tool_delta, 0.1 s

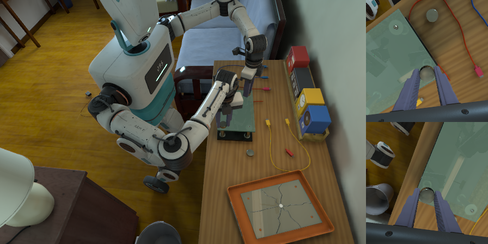R 83 753 511, 0 100 0, 99 0 11, 31. L 219 753 687, 0 100 0, 54 0 84, 31. Base. Camera 861, -10 81 58, 99 12 0

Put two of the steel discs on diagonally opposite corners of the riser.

R500500502500500536490 L499502502500500549471 B500500500
